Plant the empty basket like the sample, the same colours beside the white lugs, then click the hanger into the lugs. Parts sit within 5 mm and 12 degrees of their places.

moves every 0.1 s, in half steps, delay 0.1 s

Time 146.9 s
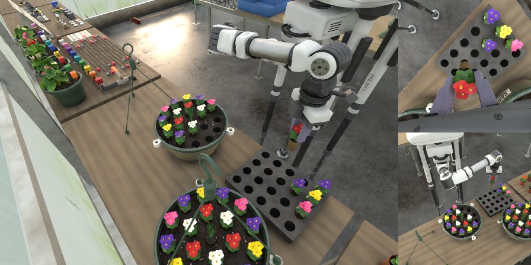C547 R560615357500600500513500401033e516577432

R402490564e474498597
R402496564
R402500564
R402500564
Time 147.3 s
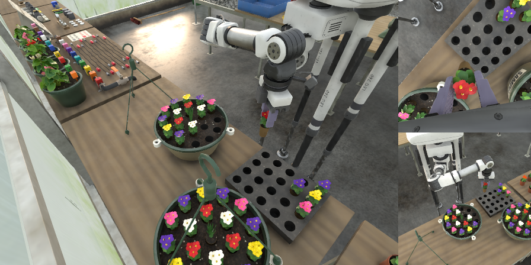C547 R540613370500600500513500401033e510578452

R405500564500500500500
R405500564e496510585
R402500564e504498585
R402502564e516480582
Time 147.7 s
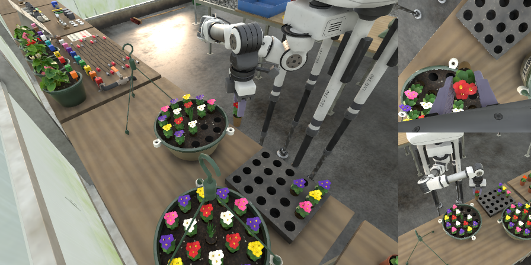C547 R521613384501600500513500401033e509581469

R405504564e516488573
R411504558e511502561
R420506551
R441508538
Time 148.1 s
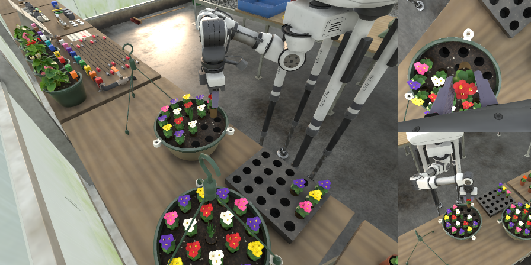C547 R502614396500600500513500401033e511581482

R464508523
R483504512
hold
R500500500
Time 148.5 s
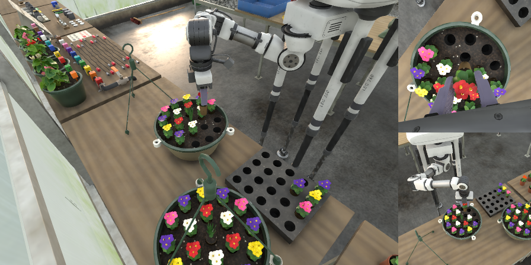C547 R497615400500600500513500401033e511582485

hold
R501502499
R501512499
R501528499
R501554499
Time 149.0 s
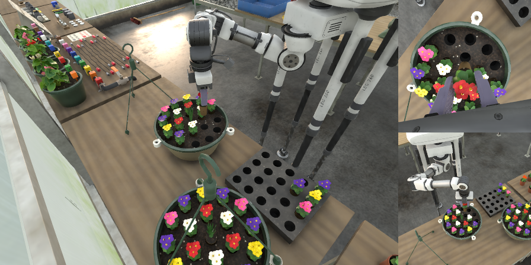C547 R498617399500600500513500401033e511584485

R501572499
R501570499
R500556500
R500544500
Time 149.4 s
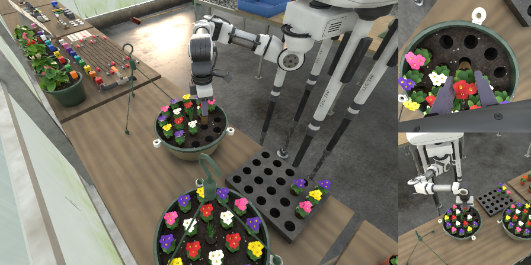C547 R498630399500600500513500401033e510590486

R500540500
R500536500
R500534500
R500526500
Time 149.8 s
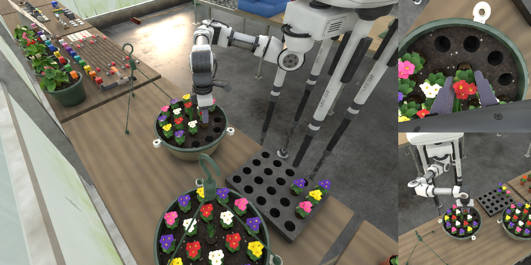C547 R498638399500600501513501401033e509594487

R500518500499500499506
hold
R500502500500500500500
hold
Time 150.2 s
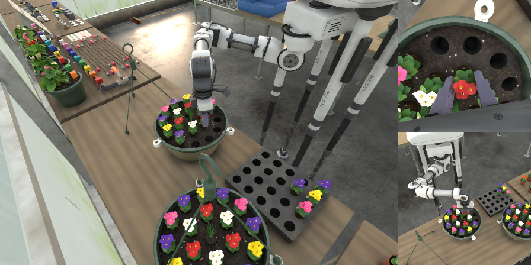C547 R498642399501600500513500401039e509595487

hold
hold
R500488500
R501472499
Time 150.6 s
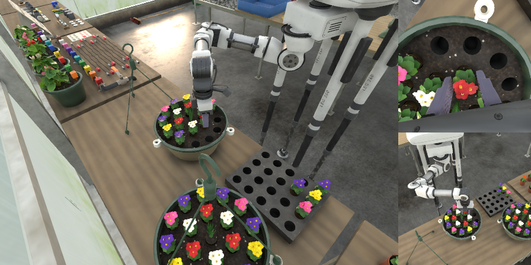C547 R498641399500600500513500401039e509595487

R507448496
R517432486500500500503
R542440462
R568462441
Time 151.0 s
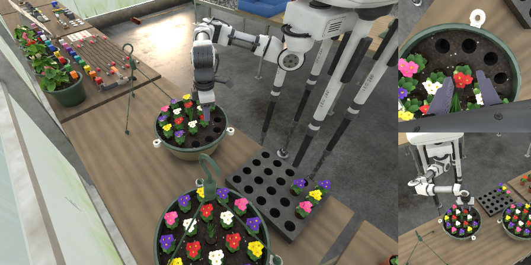C547 R502629396500600500513500401039e509588483

R583482428
R586490425
R586494425
R586496425
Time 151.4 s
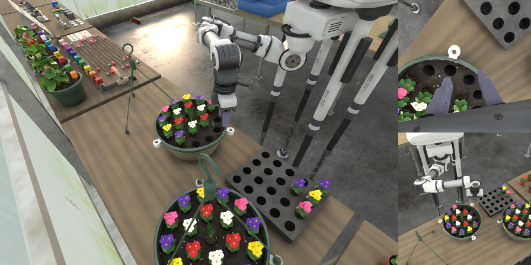C547 R519626380500600500513500401042e508584468

R586498425
R586500425
R585500426500500500500
R585500426
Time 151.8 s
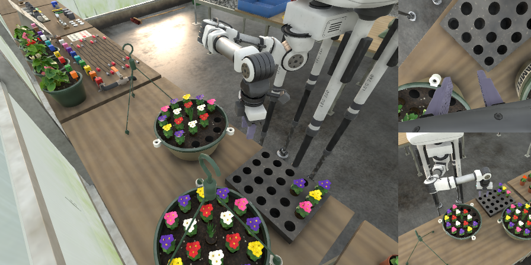C547 R536626365500600500513500401042e510580450

R586504425
R586508425
R585516426
R584524428
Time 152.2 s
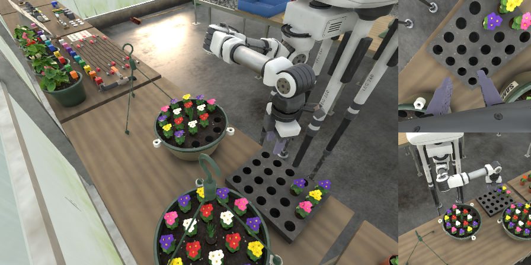C547 R554628349500600500513500401042e516579430

R581538431
R574552435
R556568451
R539574468
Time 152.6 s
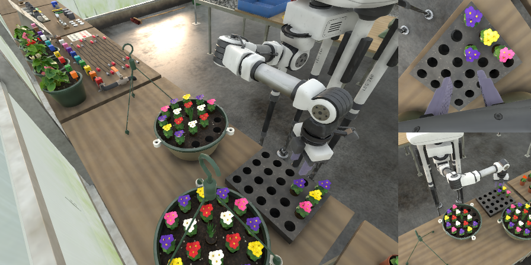C547 R569638336500600500513500401042e523583413

R519562483
R508542494
R501520499
hold
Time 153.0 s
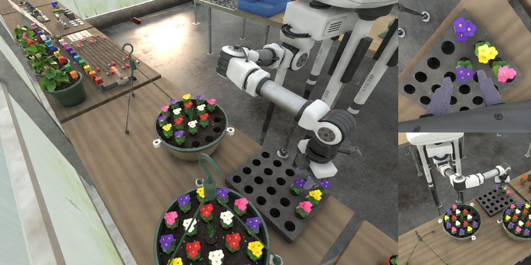C547 R571647334500600500513500401042e524587410

hold
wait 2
R499512501
R499526501500500500497
R500542500
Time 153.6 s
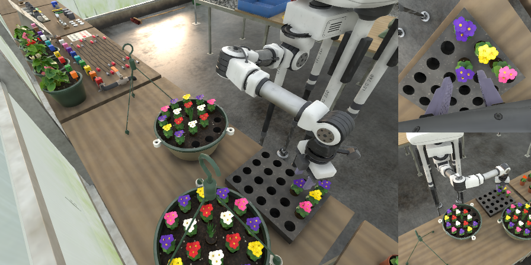C547 R571649334500600500513500401042e523588410

R501550501
R501544501500500500497
R500532500
R500516500500500500497
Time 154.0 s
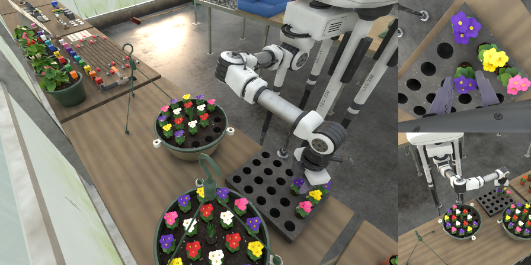C547 R571658334500600500513500401036e523593409

R500506500
R500500500500500500497
hold
R500498500
R500488500500500500496
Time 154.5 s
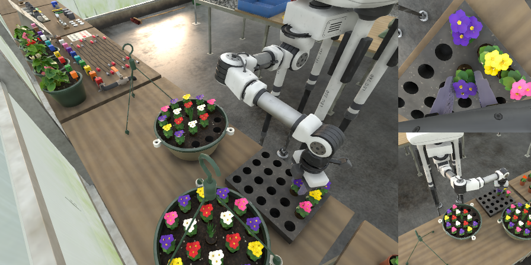C547 R571659334500600500513500401033e523593409

R500474500500500500509
R499446499
R497422500
R497402503
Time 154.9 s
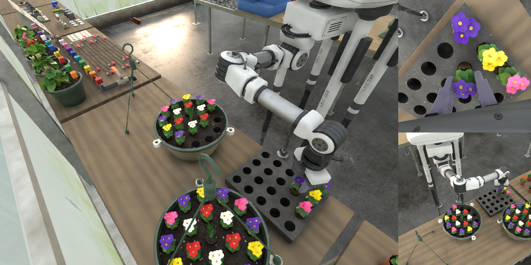C547 R571651334500600500513500401033e523588410

R493394507
R485394519
R474400533
R458412549
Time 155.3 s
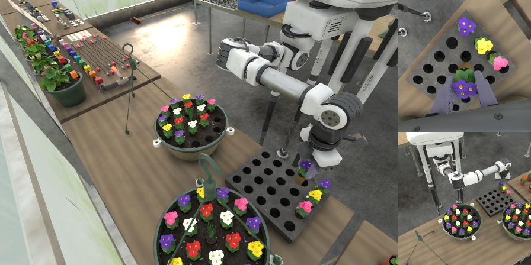C547 R569630337500600500513500401033e523578416

R449426562
R441446573501500501500
R434460580
R429474585
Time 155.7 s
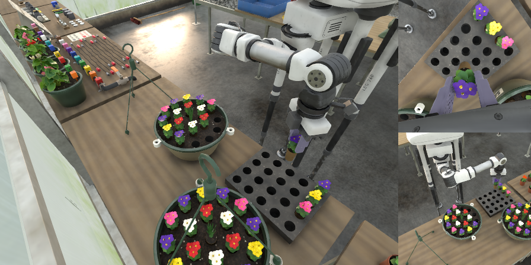C547 R558616350500600500513500401033e517574431

R429484585
R431494586
R431498586
R430500588500500500500
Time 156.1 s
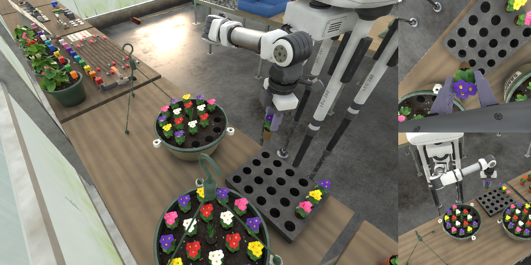C547 R544613368500600500513500401033e511576452

R428500586
R428500586e495520601
R430502588e500520598
R430502588e513504602
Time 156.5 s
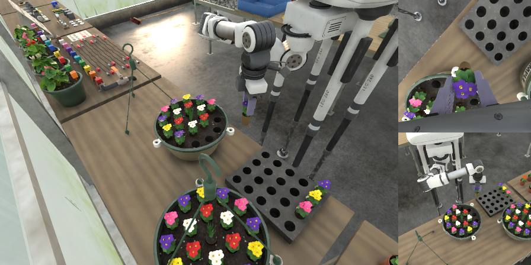C547 R530613386500600500513500401033e510580473

R432502585e523494600
R435504579e524500587
R445506569e518514570
R458508549e515508551
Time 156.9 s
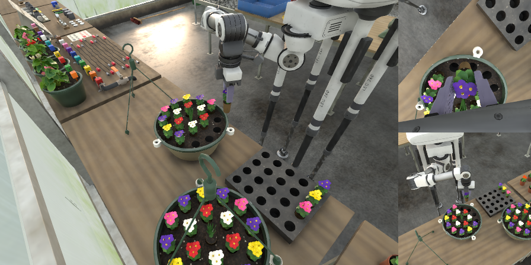C547 R516614403500600500513500401033e514581491

R474508530e513498532
R489506514e509494517
hold
hold
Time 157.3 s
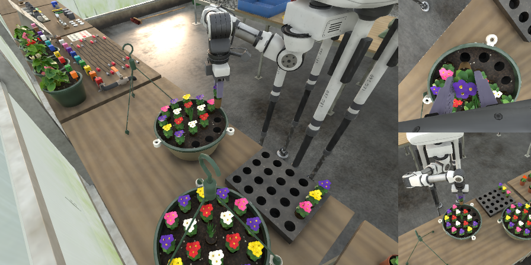C547 R512615409500600500513500401033e516581495

hold
R501512499
R501528499
R501554499
R501570499
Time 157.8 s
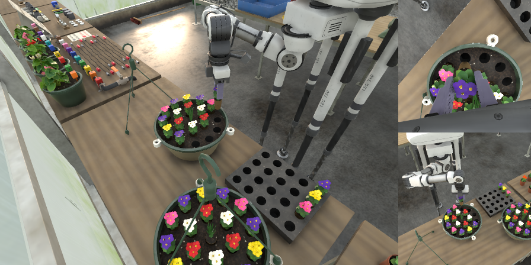C547 R512619408500600500513500401033e515584496

R501568499
R500556500
R500544500
R500538500
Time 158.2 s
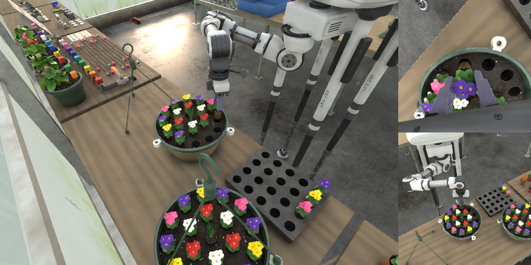C547 R512632408500600500513500401033e514590497

R500534500
R500534500499500499500
R500526500
R500518500500500500510
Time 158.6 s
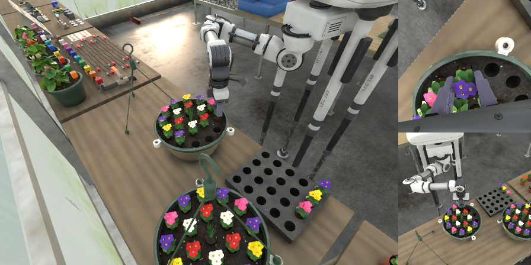C547 R512640408500600500513500401033e513593498

R501508499500500500506
hold
hold
hold
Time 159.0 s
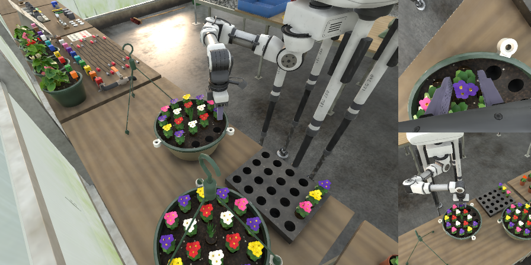C547 R512641408500600500513500401039e513594498

hold
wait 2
R499488501
R500472500
R504448493
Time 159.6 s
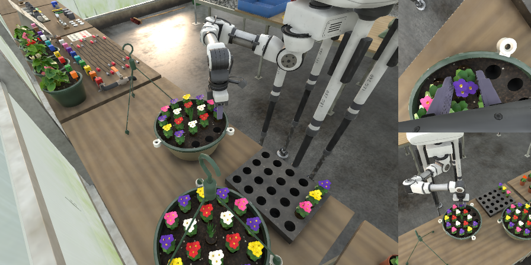C547 R512639408500600500513500401039e513593498

R514434480501500501503
R530442451
R547464423
R558482406
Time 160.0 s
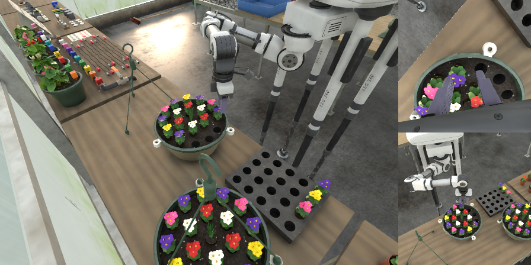C547 R517628399500600500513500401041e512585487

R562490404
R562494404
R560498406
R559500404
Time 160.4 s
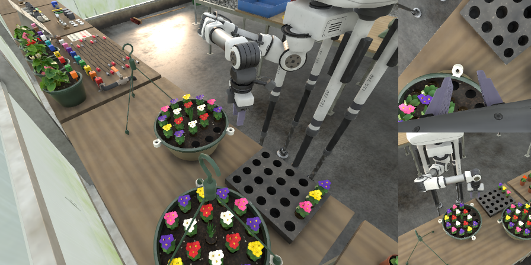C547 R530626379500600500513501401042e509580466

R560500403
R560500403
R560500403
R559502404
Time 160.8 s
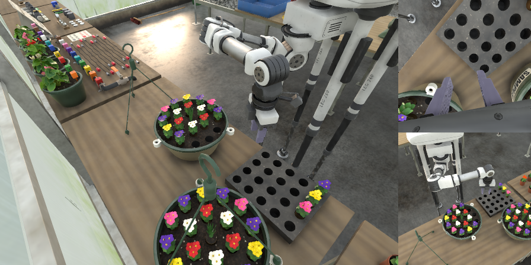C547 R542626359500600500513500401042e512578443

R559502404
R562504404
R562508404
R559514404
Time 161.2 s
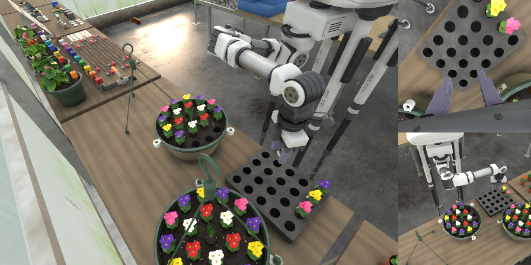C547 R554627339500600500513500401042e520578422

R558524406
R555540411500500500500
R551554418
R538568437
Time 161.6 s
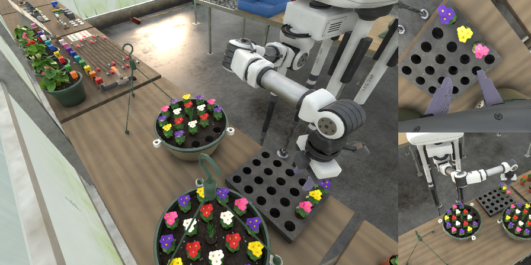C547 R565634321500600501513501401042e531583403

R527574457
R512562479
R505542491
R499520499
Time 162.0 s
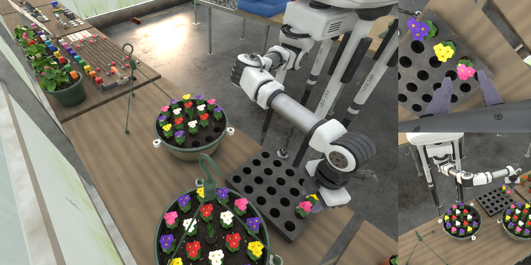C547 R569646315500600500513500401042e534589397

hold
R499502501
hold
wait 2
R500510500
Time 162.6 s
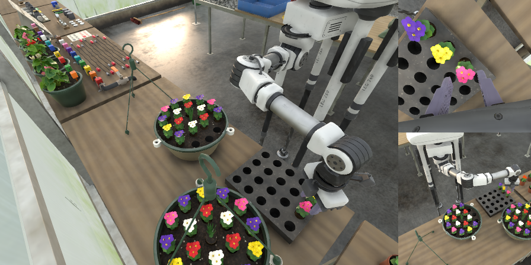C547 R569647315500600500513500401042e534590398

R499524501500500500497
R499542501
R500550500
R500546500
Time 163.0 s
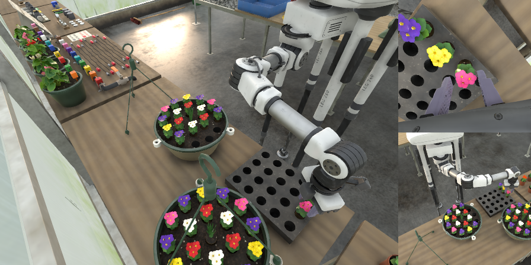C547 R569655315500600500513500401039e533593397

R500532500
R500516500500500500497
hold
R500500500499500499497
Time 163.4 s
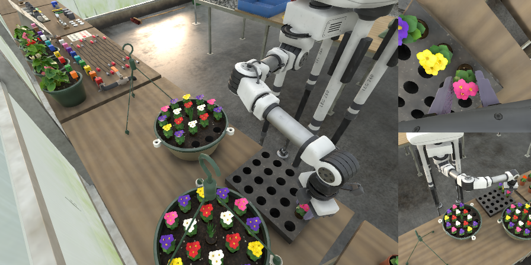C547 R569659315500600500513500401036e533595397

R500498500
R500498500500500500500
R501500499500500500497
hold
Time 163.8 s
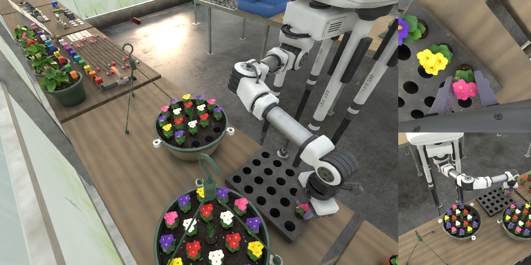C547 R569659315500600500513500401033e533595397

R500500500500500500496
R500498500500500500509
hold
R500500500
R500494500
R500482500
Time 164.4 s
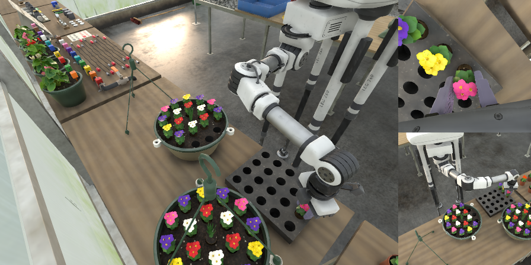C547 R569659315500600500513500401033e533595397

R500456500
R499430501
R496406501
R493392504
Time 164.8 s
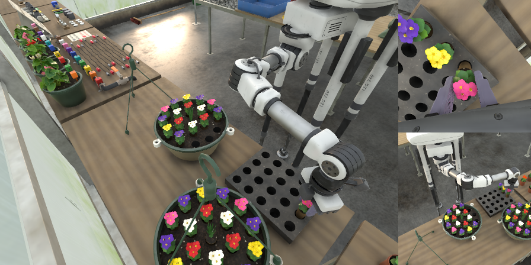C547 R569648315500600500513500401033e533589398

R483388512e507440515
R469394523
R451406536
R434422548
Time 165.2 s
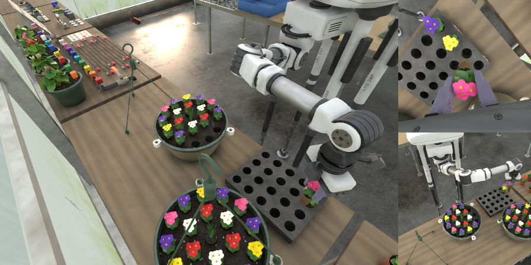C547 R564626319500600499513499401033e533578404

R422440558
R415458565
R411472567
R407484568
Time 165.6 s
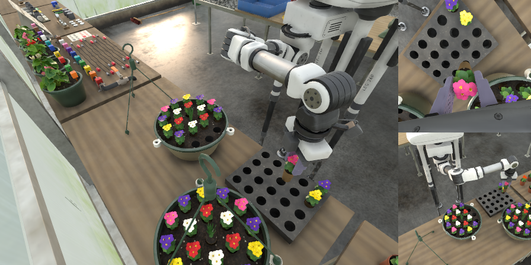C547 R549615331500600499513499401033e524574418

R408492570
R407498571
R408500570
R408502570
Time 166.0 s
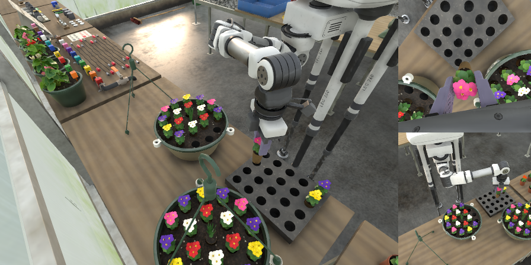C547 R530613345500600500513500401033e516574434

R408500570
R407500571
R407500571
R408502570
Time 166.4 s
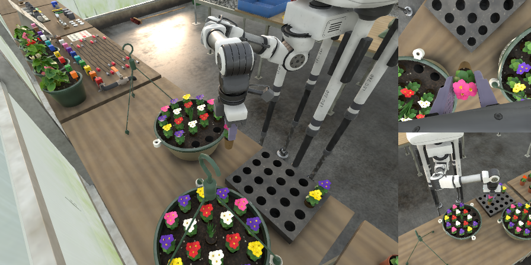C547 R511613360500600500513500401033e511576449

R412504565
R418506562
R433506549
R454508533
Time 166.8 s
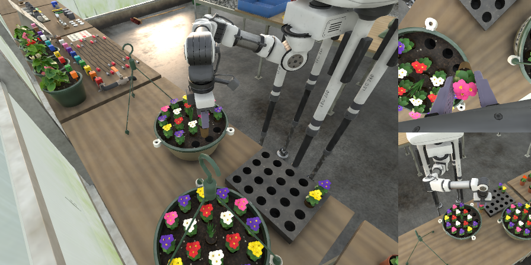C547 R493614374500600500513500401033e510579460

R476506516
R492504506
hold
hold
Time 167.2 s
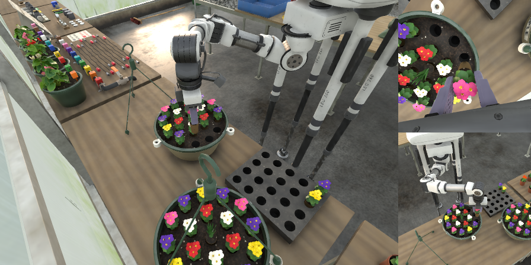C547 R489615377500600500513500401033e509580461

hold
R500512500
R500528500
R500556503
R499574504e492528517
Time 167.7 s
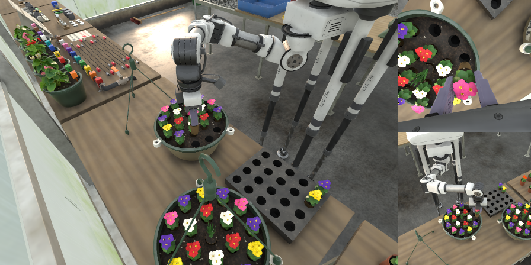C547 R489619377500600500513500401033e508582462

R499574501
R500558500
R501544499
R500538500
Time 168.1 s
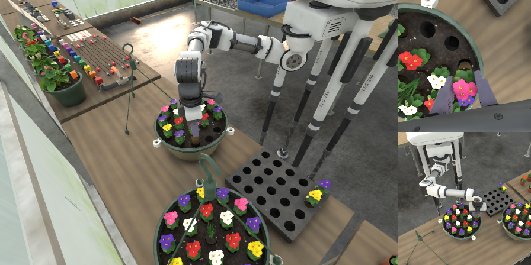C547 R489633377500600500513500401033e507587464

R500536500
R500534500
R500526500
R500518500500500500510
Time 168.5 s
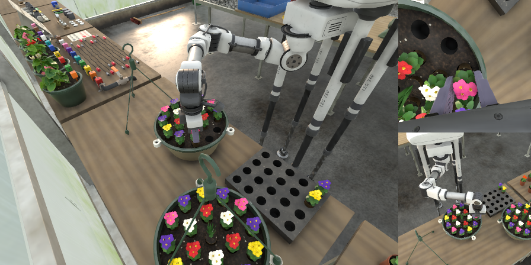C547 R489640377500600501513501401033e506591465

R500508500499500499506
hold
hold
hold
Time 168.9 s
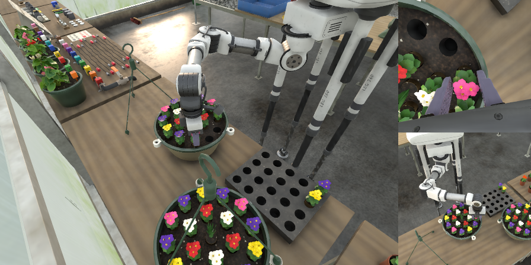C547 R489642377500600500513500401043e506591465

hold
hold
hold
R500488500
R501474501
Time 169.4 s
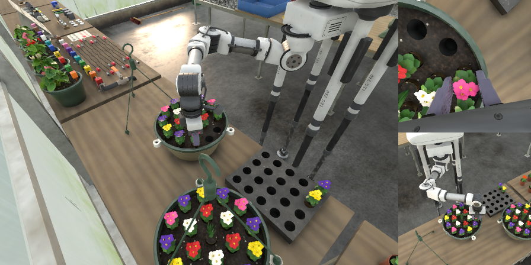C547 R489641377501600500513500401039e506591465

R506450497
R514434491501500501503
R545440474
R574460458
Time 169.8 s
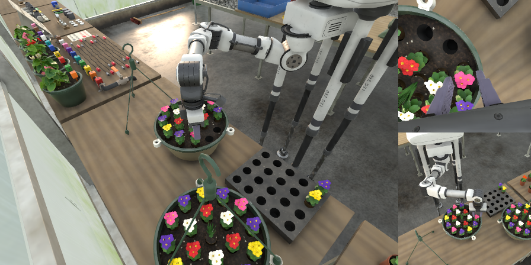C547 R492630375500600500512500401039e507585463

R592480447
R594488446
R597494446
R597496446
